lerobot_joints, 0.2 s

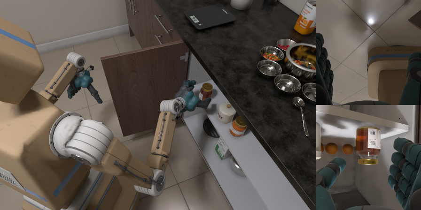R joints 13 24 105 -9 -52 -54, 669 -417 623, 84 -30 -46, 33 94 -1, 91, tips 0 -60 181, 43 57 184, 14 57 184, -14 57 184, -43 57 184. L joints 28 10 91 12 -116 99, 504 242 494, -12 0 -99, 0 -100 0, 156, tips 0 97 180, 43 -93 183, 14 -93 183, -14 -93 183, -43 -93 183. Torso joints 262. Camera -110 -536 1543, 55 26 -80, 40 -92 -2
{"right_j1.pos": 12.8, "right_j2.pos": 23.7, "right_j3.pos": 104.9, "right_j4.pos": -9.1, "right_j5.pos": -52.2, "right_j6.pos": -53.9, "right_grip.pos": 58, "right_thumb_x.pos": 0.0, "right_thumb_y.pos": -59.7, "right_thumb_z.pos": 180.8, "right_index_x.pos": 42.7, "right_index_y.pos": 57.1, "right_index_z.pos": 183.8, "right_middle_x.pos": 14.2, "right_middle_y.pos": 57.1, "right_middle_z.pos": 183.8, "right_ring_x.pos": -14.2, "right_ring_y.pos": 57.1, "right_ring_z.pos": 183.8, "right_little_x.pos": -42.7, "right_little_y.pos": 57.1, "right_little_z.pos": 183.8, "left_j1.pos": 28.2, "left_j2.pos": 9.7, "left_j3.pos": 91.4, "left_j4.pos": 11.6, "left_j5.pos": -115.8, "left_j6.pos": 99.1, "left_grip.pos": 100, "left_thumb_x.pos": 0.0, "left_thumb_y.pos": 96.6, "left_thumb_z.pos": 180.2, "left_index_x.pos": 42.7, "left_index_y.pos": -93.4, "left_index_z.pos": 183.4, "left_middle_x.pos": 14.2, "left_middle_y.pos": -93.4, "left_middle_z.pos": 183.4, "left_ring_x.pos": -14.2, "left_ring_y.pos": -93.4, "left_ring_z.pos": 183.4, "left_little_x.pos": -42.7, "left_little_y.pos": -93.4, "left_little_z.pos": 183.4, "t1.pos": 261.7}

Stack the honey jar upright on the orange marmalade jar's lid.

{"right_j1.pos": 13.4, "right_j2.pos": 22.9, "right_j3.pos": 104.6, "right_j4.pos": -9.9, "right_j5.pos": -52.4, "right_j6.pos": -53.7, "right_grip.pos": 59, "right_thumb_x.pos": 0.0, "right_thumb_y.pos": -60.3, "right_thumb_z.pos": 180.8, "right_index_x.pos": 42.7, "right_index_y.pos": 57.5, "right_index_z.pos": 183.8, "right_middle_x.pos": 14.2, "right_middle_y.pos": 57.5, "right_middle_z.pos": 183.8, "right_ring_x.pos": -14.2, "right_ring_y.pos": 57.5, "right_ring_z.pos": 183.8, "right_little_x.pos": -42.7, "right_little_y.pos": 57.5, "right_little_z.pos": 183.8, "left_j1.pos": 28.2, "left_j2.pos": 9.7, "left_j3.pos": 91.4, "left_j4.pos": 11.7, "left_j5.pos": -115.8, "left_j6.pos": 99.1, "left_grip.pos": 100, "left_thumb_x.pos": 0.0, "left_thumb_y.pos": 96.6, "left_thumb_z.pos": 180.2, "left_index_x.pos": 42.7, "left_index_y.pos": -93.4, "left_index_z.pos": 183.4, "left_middle_x.pos": 14.2, "left_middle_y.pos": -93.4, "left_middle_z.pos": 183.4, "left_ring_x.pos": -14.2, "left_ring_y.pos": -93.4, "left_ring_z.pos": 183.4, "left_little_x.pos": -42.7, "left_little_y.pos": -93.4, "left_little_z.pos": 183.4, "t1.pos": 261.6}
